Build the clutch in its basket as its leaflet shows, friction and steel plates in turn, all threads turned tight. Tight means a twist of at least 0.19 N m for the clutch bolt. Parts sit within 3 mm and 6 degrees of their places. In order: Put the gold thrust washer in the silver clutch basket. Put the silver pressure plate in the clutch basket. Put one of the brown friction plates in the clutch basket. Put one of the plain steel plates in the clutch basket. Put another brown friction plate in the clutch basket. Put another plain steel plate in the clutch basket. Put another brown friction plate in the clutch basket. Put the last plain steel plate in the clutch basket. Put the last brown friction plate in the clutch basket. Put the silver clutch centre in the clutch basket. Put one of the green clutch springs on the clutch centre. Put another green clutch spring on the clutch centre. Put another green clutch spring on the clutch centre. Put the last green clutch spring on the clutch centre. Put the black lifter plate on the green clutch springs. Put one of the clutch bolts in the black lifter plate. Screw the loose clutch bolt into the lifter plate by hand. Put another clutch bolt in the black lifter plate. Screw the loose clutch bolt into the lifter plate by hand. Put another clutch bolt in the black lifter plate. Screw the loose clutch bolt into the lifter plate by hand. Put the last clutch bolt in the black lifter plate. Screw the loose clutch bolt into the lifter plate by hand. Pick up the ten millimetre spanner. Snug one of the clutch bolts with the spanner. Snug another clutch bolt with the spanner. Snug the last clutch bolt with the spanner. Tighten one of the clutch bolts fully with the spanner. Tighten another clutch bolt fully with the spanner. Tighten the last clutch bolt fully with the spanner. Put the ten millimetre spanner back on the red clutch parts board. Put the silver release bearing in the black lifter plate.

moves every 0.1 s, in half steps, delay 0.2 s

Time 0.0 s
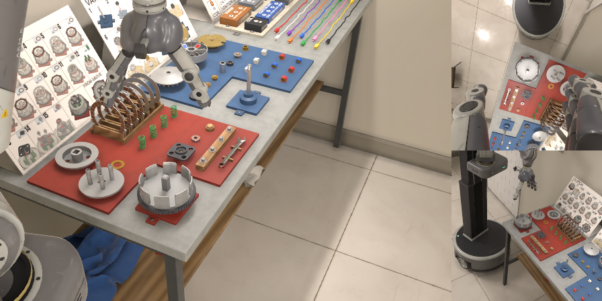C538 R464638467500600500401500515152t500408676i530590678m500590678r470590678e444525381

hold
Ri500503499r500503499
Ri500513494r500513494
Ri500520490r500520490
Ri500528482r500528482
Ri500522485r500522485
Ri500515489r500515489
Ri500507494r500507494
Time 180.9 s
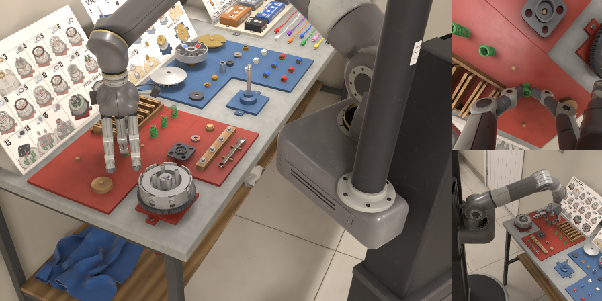C538 R433704515501600494516494401011t500481676i530624658m500516678r470623658e510574514

R503426495i500493505r500492506
R512424479i500497502r500492505
R522436459i500498501r500492505e532448483
R533456440i500497502r500492505
R541474421i500496502r500492505
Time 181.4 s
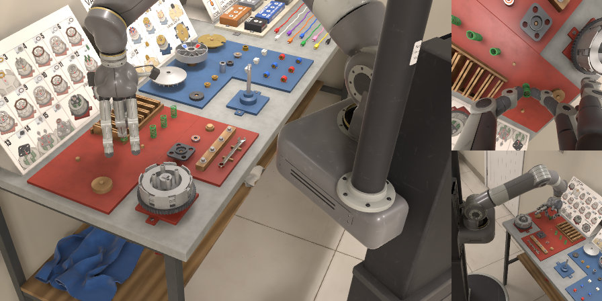C538 R434689513501600494516494401010t500482676i530609669m500516678r470611668e515564511

R546484410i500496502r500492505
R550486405
R552486407i500495502
R550488408498498499500i500495503r500499500
R546492415i500494503
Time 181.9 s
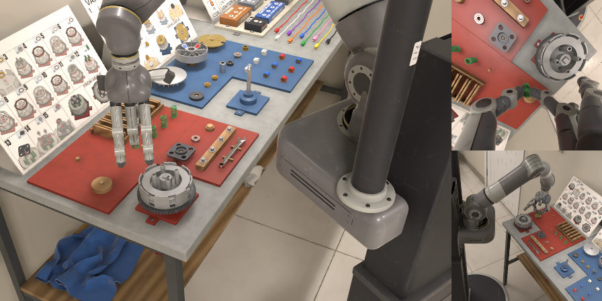C538 R446681491501600494516494401010t500482676i530604672m500516678r470599675e522550503

R538496429i500495502
R525506459i500497501r500498501
R510514483i500497501r500497501
R501512496
R500504500
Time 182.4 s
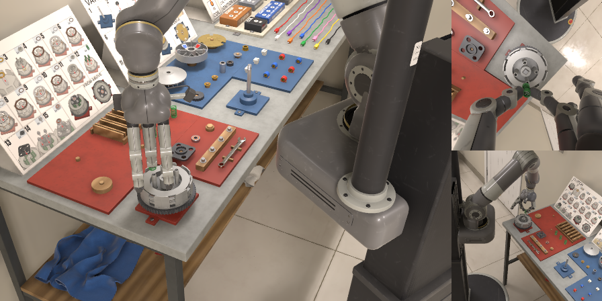C538 R458680471501600494516494402010t500482676i530596676m500516678r470598675e525542494

hold
hold
hold
hold
R500502500
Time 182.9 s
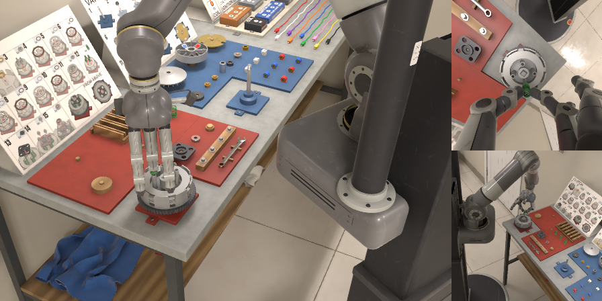C538 R458681470501600494516494402010t500482676i530595676m500516678r470595676e524542495

R500506500
R500510500
R500510500
R500510500
R500510500
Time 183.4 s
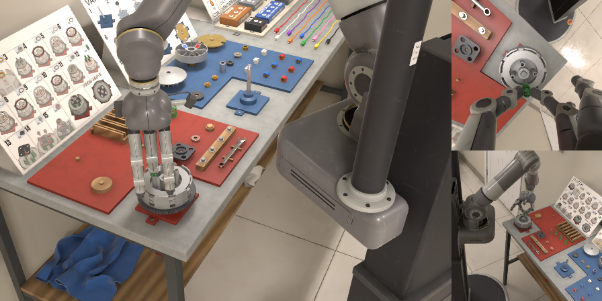C538 R458683470502600494516494402010t500482676i530595676m500516678r470595676e523543495

R500510500
R500510500
R500510500
R500510500
R502510501
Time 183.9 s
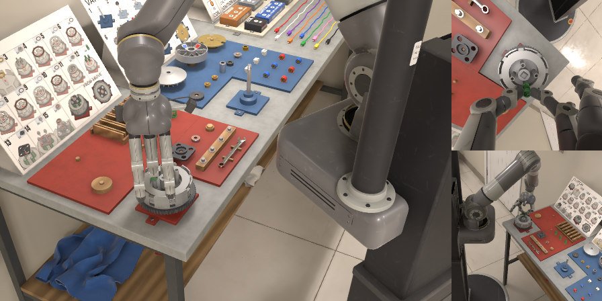C538 R458686470501600494516493402010t500482676i530595676m500516678r470595676e521545495

R502510501
R500510500
R500510500
R500510500
R501510498
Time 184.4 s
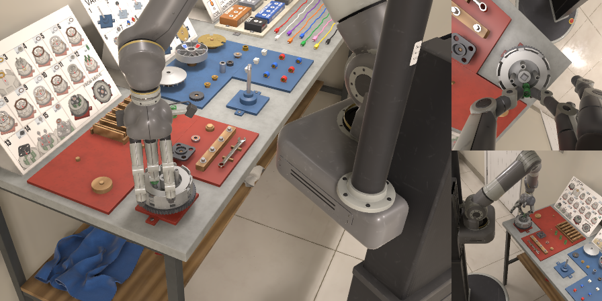C538 R458689471501600494517494402010t500482676i530595676m500516678r470595676e520546496

R500510500
R500510500
R500510500t500514494m500478490
Rt500505498m500492497
Rt500499500m500501500
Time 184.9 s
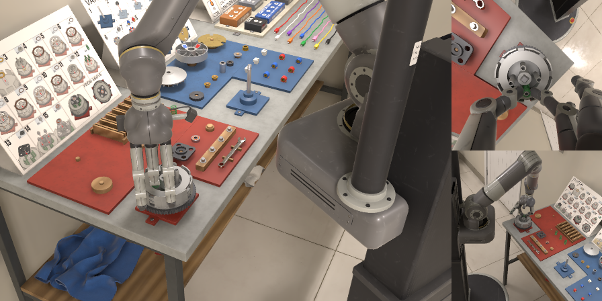C538 R458692471501600494516494402010t500482676i530595676m500516678r470595676e518548496

Rt500498500m500502500
Rt500497500m500503500
Rt500496500m500503500
Rt500494500i500514492m500505500r500514492
Rt500496500i500517491m500504500r500517491
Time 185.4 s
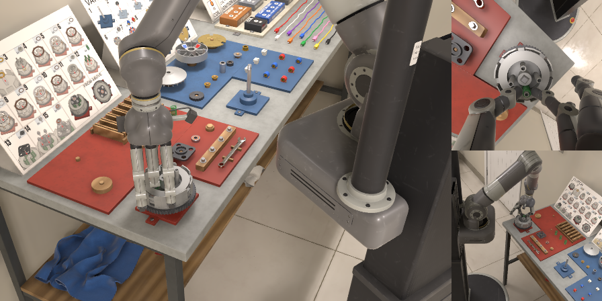C538 R458692471501600494516494402016t500479676i530595676m500519678r470595676e517548496

Ri500517490r500517490
Ri500515490r500515490
Ri500513490r500513490
Ri500510492r500510492
Ri500506495r500506495
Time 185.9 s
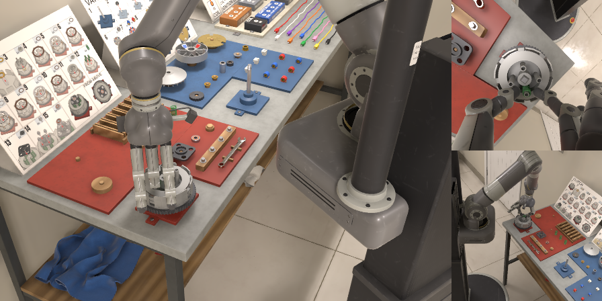C538 R458692471501600494516494402025t500475676i530616664m500523678r470616664e517548496

hold
hold
R500488500
R500474500
R501456506
R500446517
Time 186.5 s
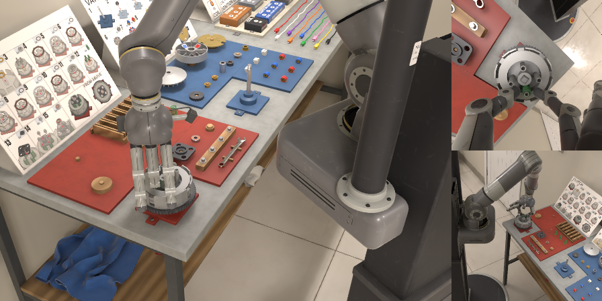C538 R458691471501600494516494402025t500475676i530625657m500523678r470624657e518548496

R495466545
R489494573
R488514592t500499500
R488522600
R488524600
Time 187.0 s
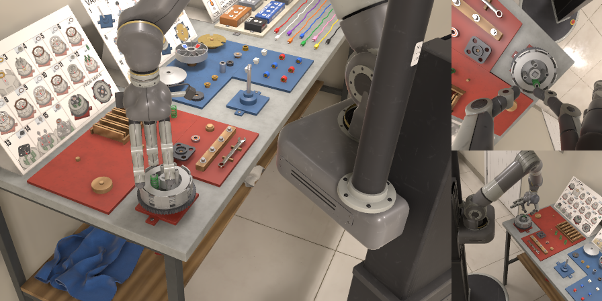C538 R457682480501600494516494402025t500475676i530625657m500523678r470624657e525544499

R488522600m500501500
R488524600
R488524600e504542542
R488524600e504544540
R488522600t500499500e502542536
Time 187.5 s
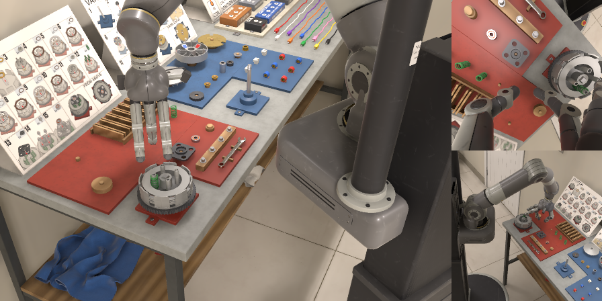C538 R453689508502600493516493402026t500474676i530625657m500524678r470624657e526555511

R489522588
R491522575503500502500
R495524545
R497522518
R499512502
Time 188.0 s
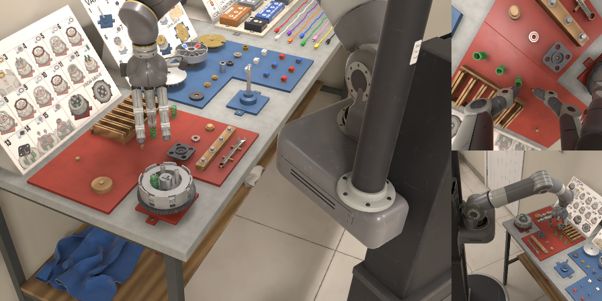C538 R449695533501600493517493402027t500473676i530625657m500524678r470624657e526567521

hold
hold
hold
R500506500
R500514500
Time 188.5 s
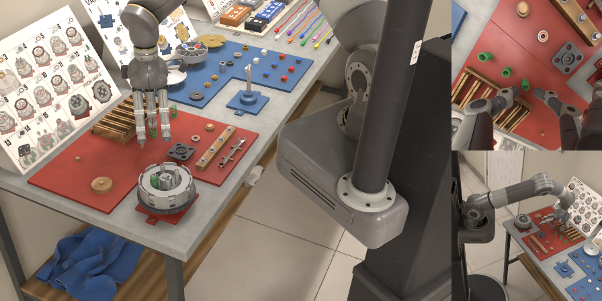C538 R449698535501600494517494402027t500473676i530625657m500524678r470624657e525569522

R500522500
R500524500
R500520500
R500514500t500504500m500495500
R500508500t500505500
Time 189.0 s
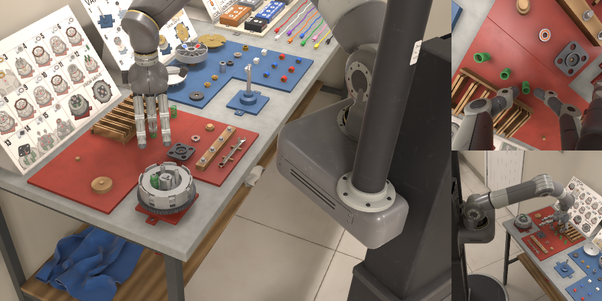C538 R449703536501600494517494402027t500473676i530625657m500524678r470624657e524572522

R500502500500502500500t500505500m500495500
Rt500505500m500494500
Rt500505500m500495500
Rt500505500m500494500
Rt500503499m500494498
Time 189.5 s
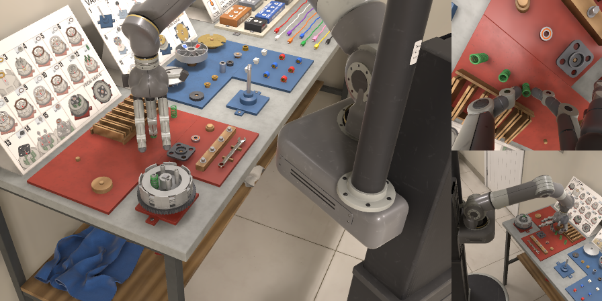C538 R449705536501600494516494401017t500478676i530625657m500518678r470624657e523573523

R500498500t500510496i500495504m500483493r500495505
R500488500t500516492i500493506m500474486r500493506
R500472500t500518492i500493506m500472486r500493506
R500446500t500519492i500492506m500472486r500492506
R501426498i500492506r500492506
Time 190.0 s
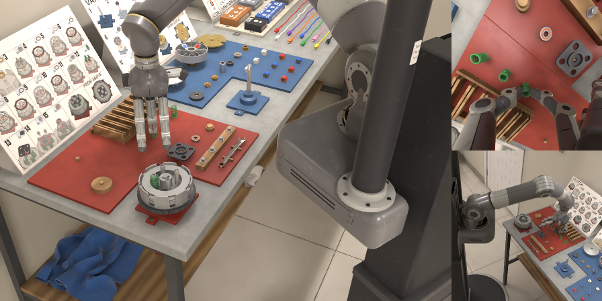C538 R449703536501600494516494401010t500481676i530621660m500515678r470621660e523572522

R504416491i500492506r500492506
R507420480i500492505r500492505
R513436465i500492505r500492505
R518454447i500493504r500494504
R524474429i500492504r500493504
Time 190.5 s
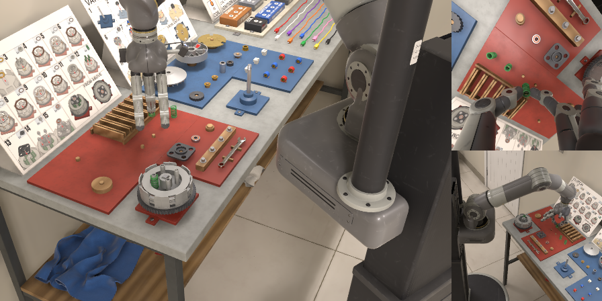C538 R450684533500600495516495401010t500482675i530610669m500515678r470609669e529560517

R527490414
R531498404i500494503r500498501e515468472
R532502403i500494502r500498501e512470472
R534502404
R533502401
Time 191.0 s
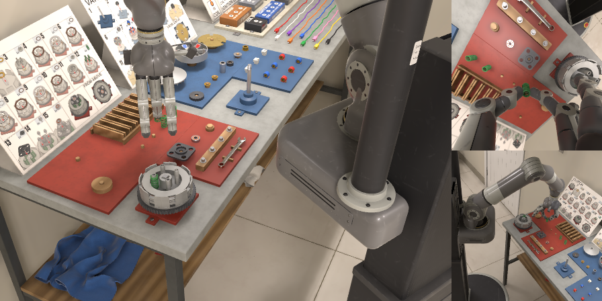C538 R457678513500600495516495401010t500482675i530599674m500515678r470600674e534548509

R532502400
R532502403
R530504413498498499500
R525508427
R515514454
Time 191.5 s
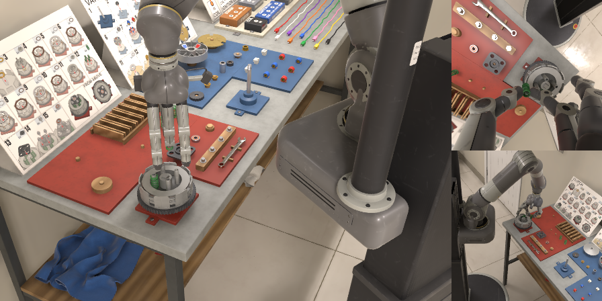C538 R466678485500600495516495401010t500482675i530594676m500515678r470599675e535539498

R507516483
R501512498
hold
hold
hold
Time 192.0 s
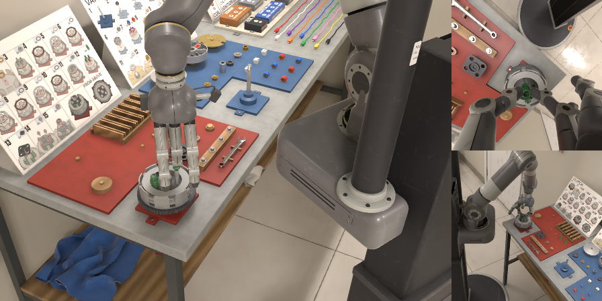C538 R470682475501600495517495402010t500482675i530594676m500515678r470599675e532538494

hold
R500500500
R501504498
R501508498
R500510500
R500510500
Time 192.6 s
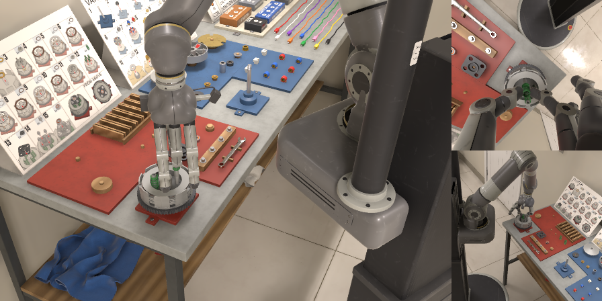C538 R470682475501600494517494402010t500482675i530594676m500515678r470599675e532538494

R500510500
R500510500
R500510500
R500510500
R500510500
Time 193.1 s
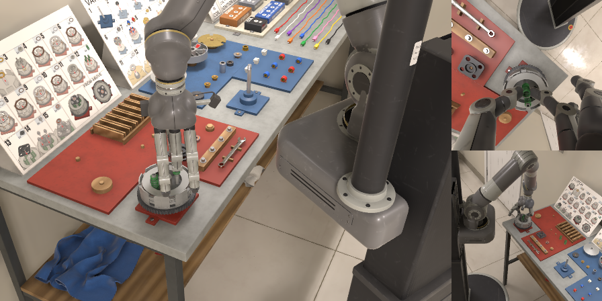C538 R470685475501600494517494402010t500482675i530594676m500515678r470599675e530540495

R500510500
R500510500
R502510501
R502510501
R500510500
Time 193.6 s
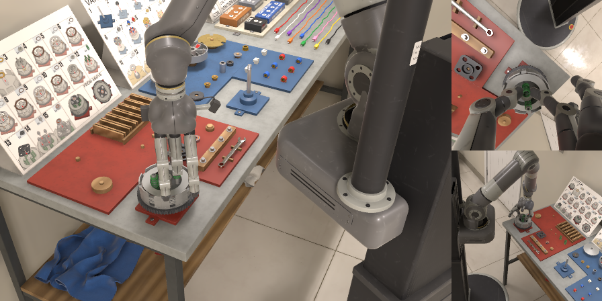C538 R470688475501600494517494402010t500482675i530594676m500515678r470599675e528541496

R500510500
R500510500
R501510498
R500510500
R500508500t500509496m500485494
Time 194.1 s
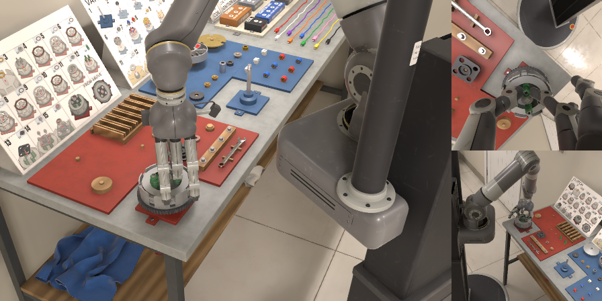C538 R470691475501600494517494402010t500482675i530594676m500515678r470599675e526543497

Rt500501500m500499500
Rt500498500m500501500
Rt500497500m500502500
Rt500496500m500503500
Rt500495500i500509496m500506500r500507496
Ri500519490r500515491
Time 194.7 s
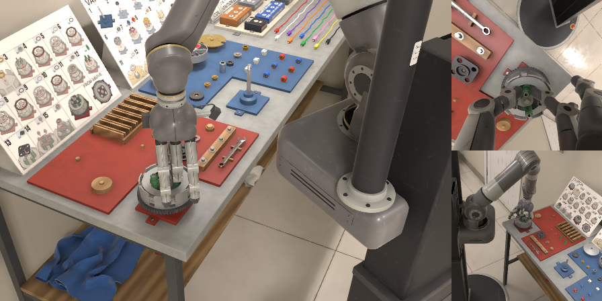C538 R470693475501600494517494402015t500479676i530594676m500517678r470599675e524544497

Rt500498500i500518490r500515490
Rt500499500i500516490r500513491
Ri500512491r500510492
Ri500510492r500510492
Ri500507494
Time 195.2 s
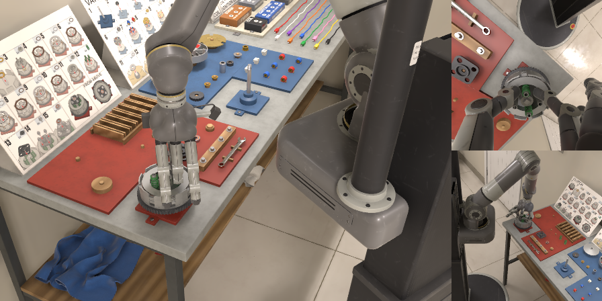C538 R470693475501600494517494402024t500475676i530615664m500523678r470616664e524544497

hold
Ri500503498
Rr500501499
R500494500
R500482500
R500464503498502499500
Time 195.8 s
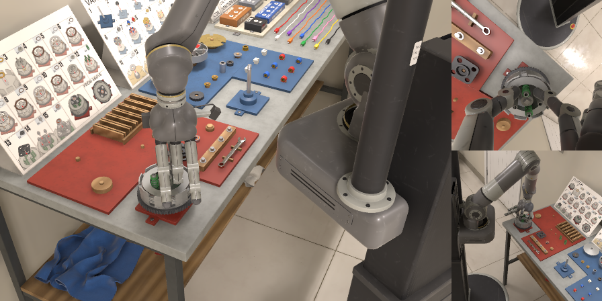C538 R470693475501600494517494402024t500475676i530625656m500523678r470624657e524544497

R499446509498506499500
R495452531500516500500
R490480559501530498500
R484504582501542498500
R481516592500550500500
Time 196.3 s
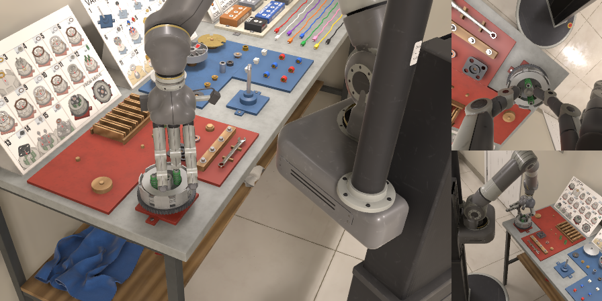C538 R470682478501600494510494401024t500475676i530625657m500523678r470623658e532538495

R482518595502552501500
R483518596503550500500
R482520595503550500500t500499500m500501500
R482520595502552501500
R483520596502550501500
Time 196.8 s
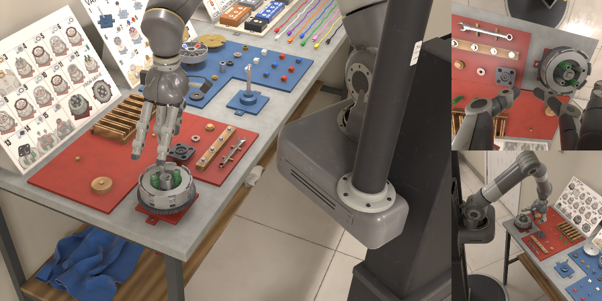C538 R464686502499600495465495406024t500475676i530625657m500523678r470623658e531544502

R483520596502550501500
R482520595500550503500
R482518595500550503500
R485520590502548501500t500499500m500501500
R485520580502542501500
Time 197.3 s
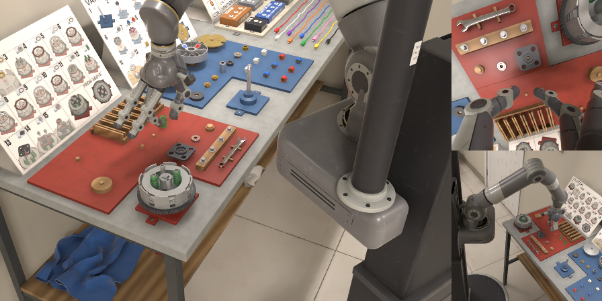C538 R459692529496600496425494435026t500474676i530625657m500524678r470623658e528553511

R487520557502530501500
R493522527500516503500
R500516507
R502506501
R500500500
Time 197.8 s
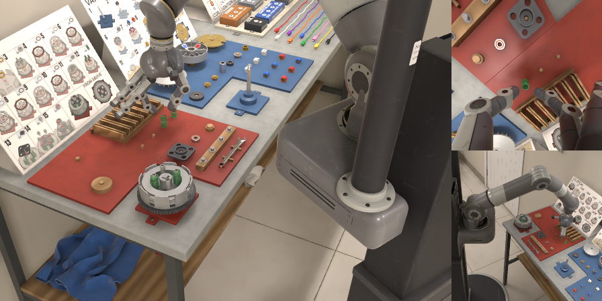C538 R455697547494600497407494464028t500473676i530625657m500525678r470623658e524562516

hold
hold
R500506500
R500514500
R500522500
R500524500
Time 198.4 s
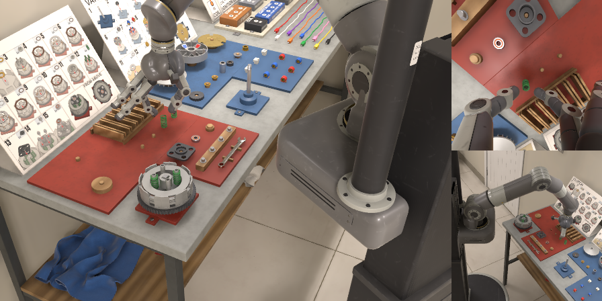C538 R455699548494600498407493464028t500473676i530625657m500525678r470623658e524563517

R501520498
R500514500t500504500m500495500
Rt500505500m500494500
R500502500500502500500
Rt500505500m500494500
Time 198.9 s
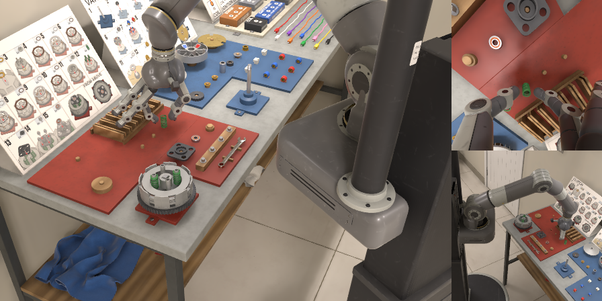C538 R455704548494600497407493464024t500475676i530625657m500523678r470623658e523566518

Rt500505500m500494500
R500500500500498500500m500494500
Rt500502499m500494498r500501499
Rt500509496i500496503m500484492r500498501
Rt500516493i500493506m500474487r500494505
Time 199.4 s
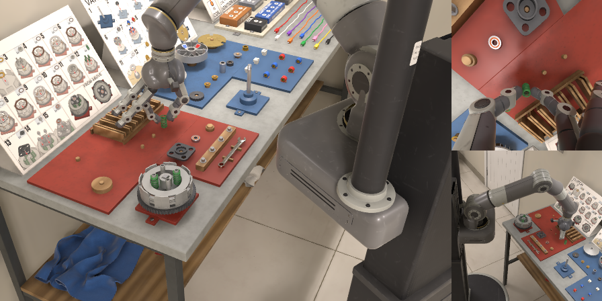C538 R455704547494600497407493464014t500480676i530625657m500517679r470623658e522566518

R500498500t500519492i500492506m500473486r500492506
R500488500t500519492i500492506m500473487r500493505
R500472500i500492506r500495503
R501448498i500492505r500499501
R502430494i500492505r500501499
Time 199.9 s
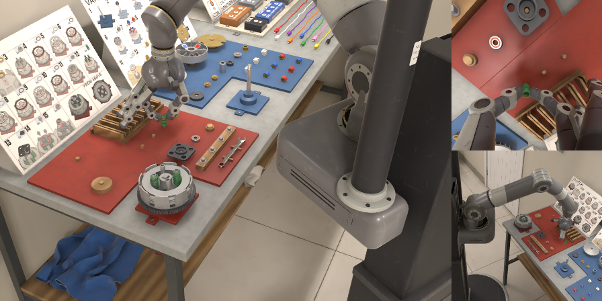C538 R455703548494600497407493464010t500481675i530615664m500515677r470609670e523566518

R504426481i500492505
R505436462i500492505
R506458436i500492505r500503498
R509476415i500492504
R511486405
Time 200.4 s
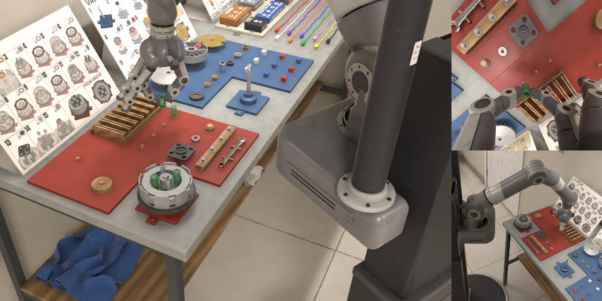C538 R456685541493600498407493464010t500481675i530603672m500515677r470603673e528554511

R512490400
R511492398i500497501e502466460
R513492399e502470460
R513494399
R511494398
